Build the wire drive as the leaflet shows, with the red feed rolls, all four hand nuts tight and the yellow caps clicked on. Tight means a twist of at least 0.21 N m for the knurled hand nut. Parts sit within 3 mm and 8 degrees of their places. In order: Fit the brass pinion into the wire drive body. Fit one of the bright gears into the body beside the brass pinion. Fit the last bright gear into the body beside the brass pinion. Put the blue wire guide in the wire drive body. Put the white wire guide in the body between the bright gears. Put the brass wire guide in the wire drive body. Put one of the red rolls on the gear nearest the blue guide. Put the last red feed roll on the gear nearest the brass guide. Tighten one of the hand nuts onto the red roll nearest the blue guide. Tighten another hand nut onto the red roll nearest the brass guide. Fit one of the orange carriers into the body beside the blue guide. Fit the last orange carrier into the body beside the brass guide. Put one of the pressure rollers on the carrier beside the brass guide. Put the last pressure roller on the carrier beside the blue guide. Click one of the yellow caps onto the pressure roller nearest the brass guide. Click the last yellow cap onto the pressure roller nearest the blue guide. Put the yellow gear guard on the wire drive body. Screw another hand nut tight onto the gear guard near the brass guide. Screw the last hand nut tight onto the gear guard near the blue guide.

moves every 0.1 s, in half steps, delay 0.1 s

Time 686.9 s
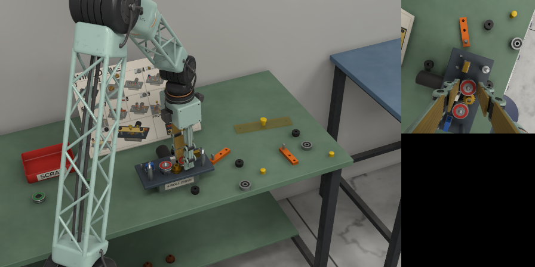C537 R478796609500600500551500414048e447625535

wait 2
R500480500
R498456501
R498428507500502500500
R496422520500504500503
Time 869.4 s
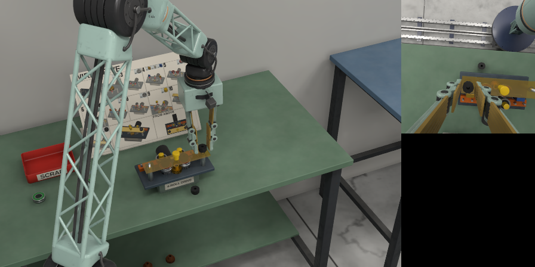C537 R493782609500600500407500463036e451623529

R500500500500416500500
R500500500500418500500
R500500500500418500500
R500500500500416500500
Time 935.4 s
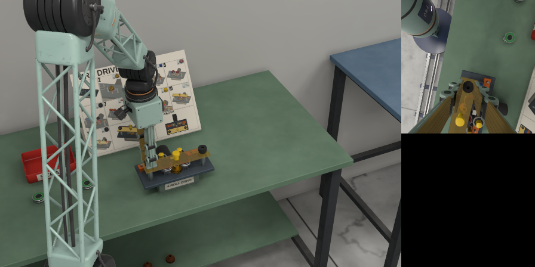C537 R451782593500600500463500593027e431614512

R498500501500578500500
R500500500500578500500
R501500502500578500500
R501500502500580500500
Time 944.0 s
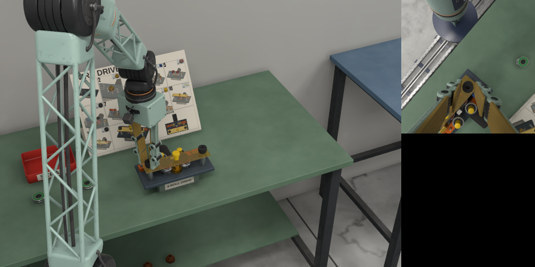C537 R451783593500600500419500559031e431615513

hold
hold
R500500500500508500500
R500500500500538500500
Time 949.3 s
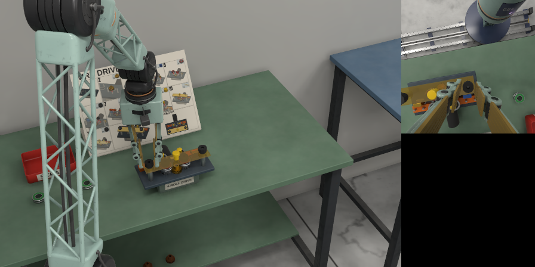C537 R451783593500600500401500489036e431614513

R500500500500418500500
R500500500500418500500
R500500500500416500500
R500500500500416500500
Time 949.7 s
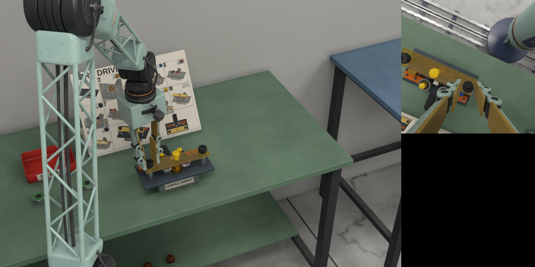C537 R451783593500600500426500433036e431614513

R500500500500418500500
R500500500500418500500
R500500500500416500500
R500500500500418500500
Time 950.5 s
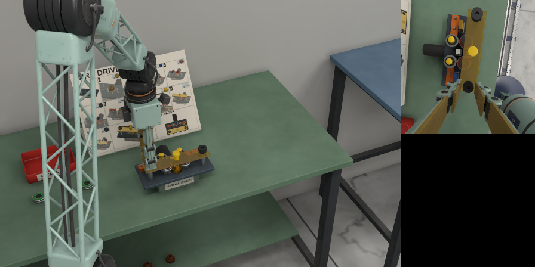C537 R451783593500600500541500409036e431614512

R501500502499418498500
R500500500500418500500
R499500498500416500500
R500500500500416500500
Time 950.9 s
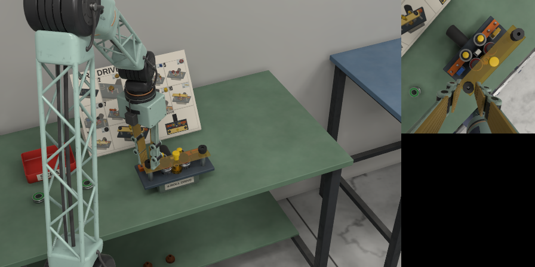C537 R451783593500600500587500450036e431615513

R500500500500418500500
R500500500500418500500
R500500500500418500500
R500500500500418500500
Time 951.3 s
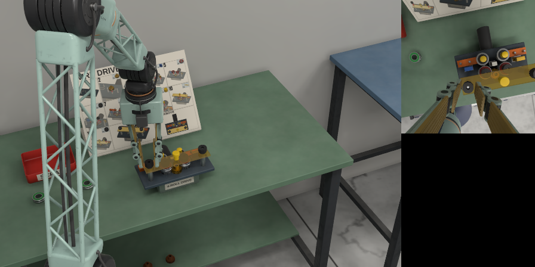C537 R451783593500600500599500511036e431614513

R500500500500418500500
R500500500500418500500
R500500500500418500500
R500500500500416500500
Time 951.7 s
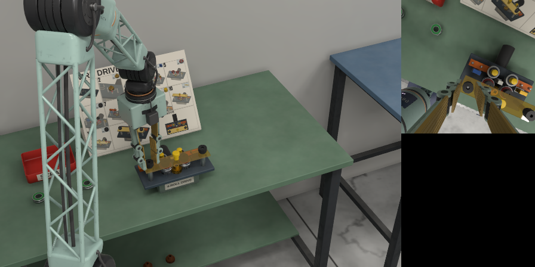C537 R451783593500600500574500567036e431615513

R500500500499416498500
R500500500499418498500
R500500500500418500500
R500500500500418500500
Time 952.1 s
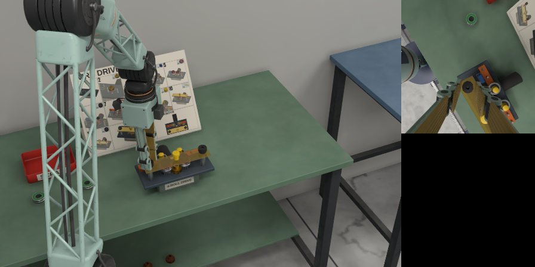C537 R451783593500600500520500598036e430615513

R500500500500418500500
R500500500500418500500
R500500500500416500500
R500500500500416500500
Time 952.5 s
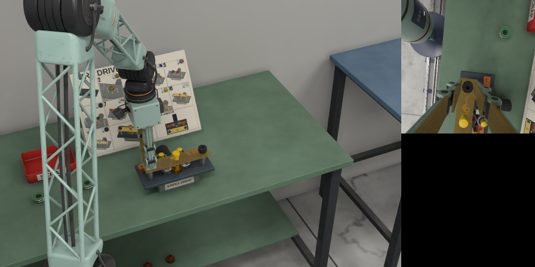C537 R451783593500600500459500591036e430615513

R500500500500426500500
R500500500500456500500
hold
hold
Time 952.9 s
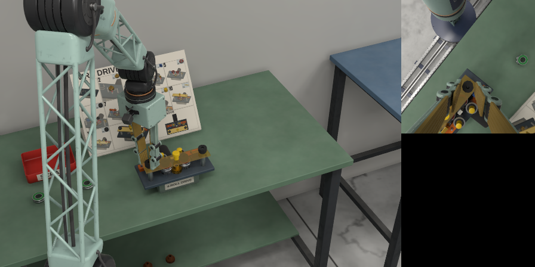C537 R451783593500600500420500560036e430615513

R500500500500502500464
hold
hold
hold
hold
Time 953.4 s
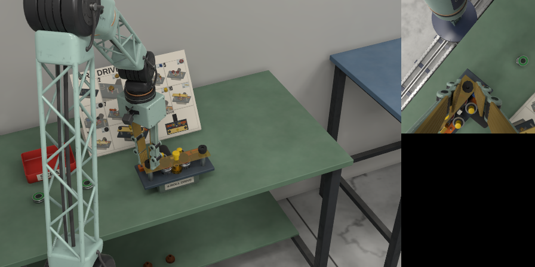C537 R451783593500600500420500560036e430615513

hold
hold
hold
R500498500500508500500
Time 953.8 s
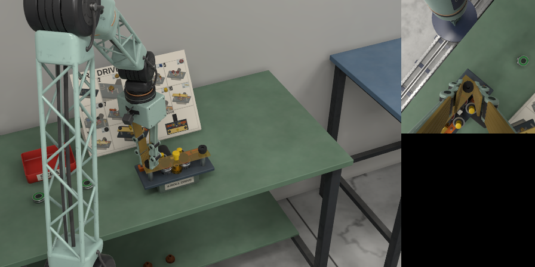C537 R451783593501600500420500560027e430615513

R500500500500536500500
R500500500500566500500
R498500501500580500500
R498500501500582500500
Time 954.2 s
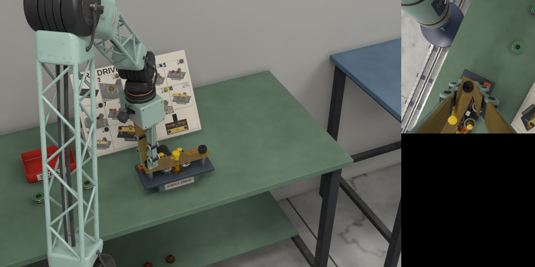C537 R451783593501600500444500583027e430615513

R498500501501580502500
R498500501500580500500
R498500501500582500500
R498498501500582500500
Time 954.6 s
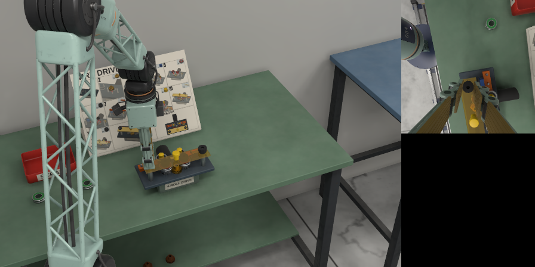C537 R451783593501600500502500600027e431615513

R498500501501580502500
R498500501502580499500
R499500503502580499500
R499500503500582500500
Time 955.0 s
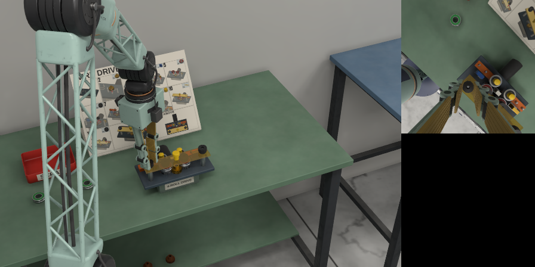C537 R451783593501600499559500580027e430615513

R499500503503582501500
R499500503503580501500
R499500503503580501500
R499500503502580499500
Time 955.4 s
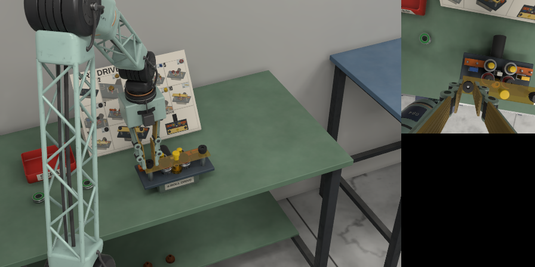C537 R451783593500600499595500532027e431615513

R499500503500580500500
R499498503502580499500
R501498502502582499500
R501500502500582500500
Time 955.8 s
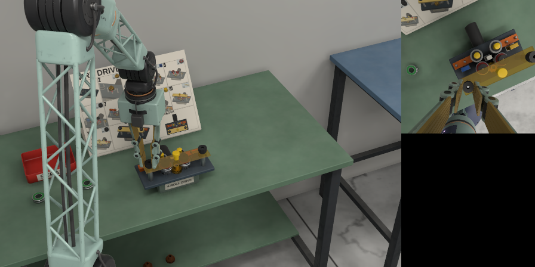C537 R451783593500600500596500471027e431615513

R501500502500580500500
R501500502500580500500
R501500502502580499500
R501498502502582499500
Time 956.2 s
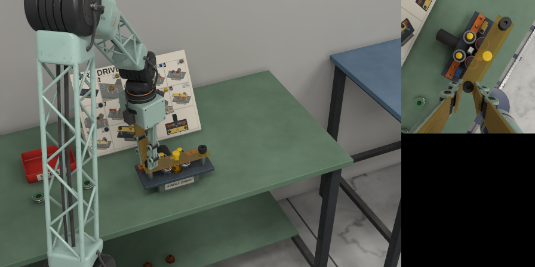C537 R451783593500600500562500421027e431615513

R501500502500582500500
R501500502500580500500
R501500502500580500500
R501500502500582500500
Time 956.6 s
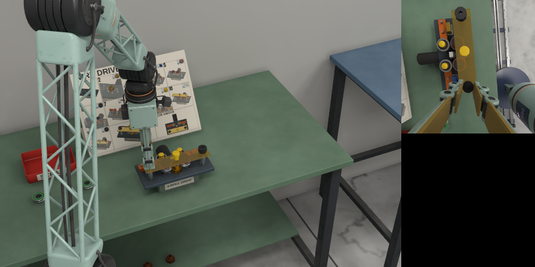C537 R451783593500600500506500400027e431615513

R501500502500582500500
R501500502500580500500
R501500502500580500500
R500500500500580500500
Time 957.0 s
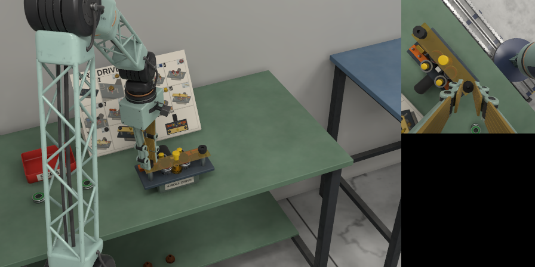C537 R451783593500600500447500415027e431615513

R500500500500580500500
R500498500500582500500
R500498500500582500500
R500498500500574500500
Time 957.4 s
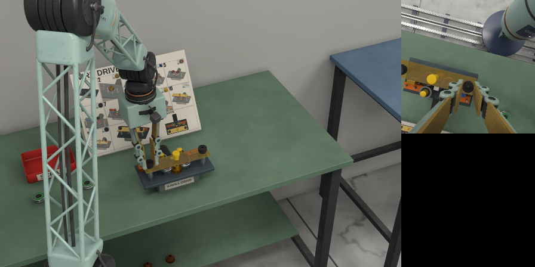C537 R451783593500600500408500461027e431615513

R500498500500546500500
hold
hold
hold
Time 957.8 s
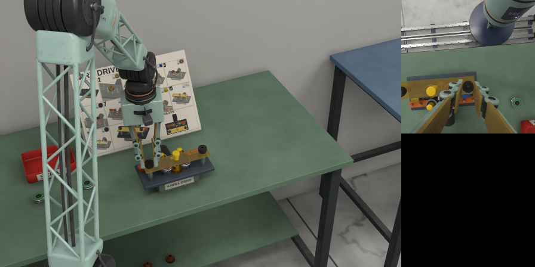C537 R451783593500600500401500486027e431615513

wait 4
R500498500500518500500
R500498500500528500500
R500498500500524500500
hold
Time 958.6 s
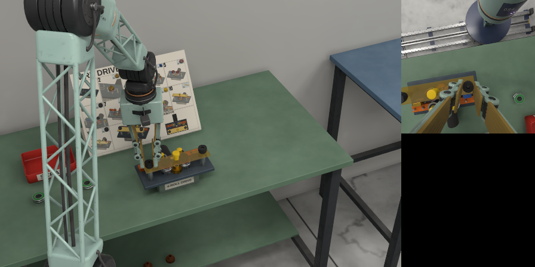C537 R451783593500600500400500496027e431615513

hold
R500498500500504500515
R500498500500504500508
hold
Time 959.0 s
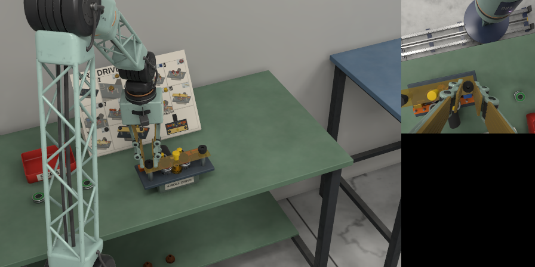C537 R451783593500600500400500498028e431615513

hold
hold
hold
hold
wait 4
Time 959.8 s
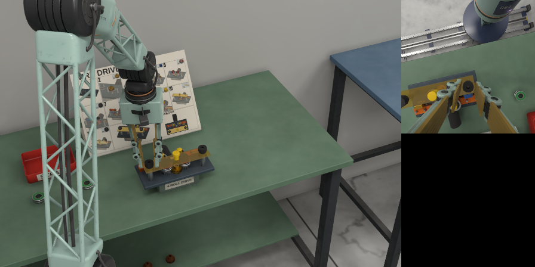C537 R451783593500600500400500500035e431615513

hold
R500478500
R500452500500500500526
R499422498
R500406500498500501540
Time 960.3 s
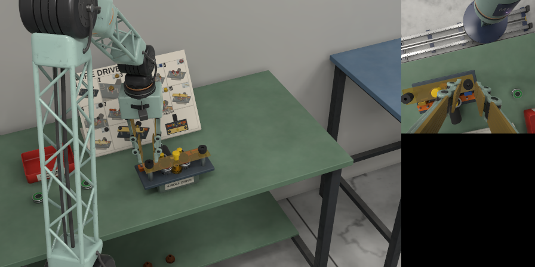C537 R451776593500600500400500500035e430613509

R500402500498500501540
R501416502498500501540
R501440502498500501530
R500462500
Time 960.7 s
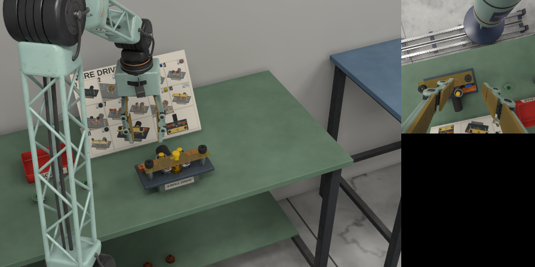C537 R451757593500600501400500500081e426611496

R501482502
R500494500
hold
hold
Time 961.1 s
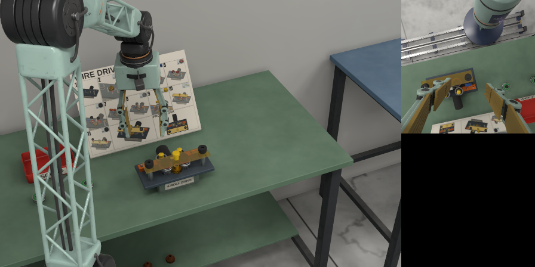C537 R451753593500600500400500500090e426610494

hold
hold
hold
hold
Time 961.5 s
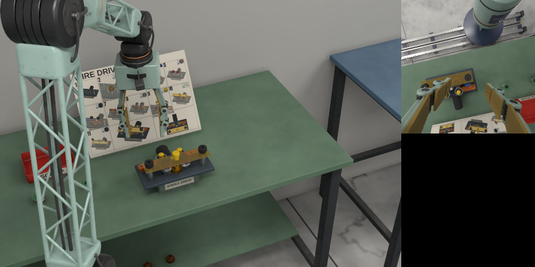C537 R451753593500600500400500500090e426610494

hold
hold
hold
hold
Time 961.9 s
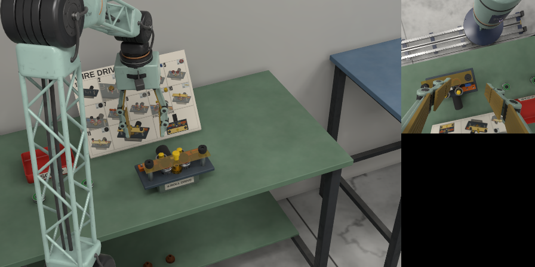C537 R451753593500600500400500500090e426610494

done
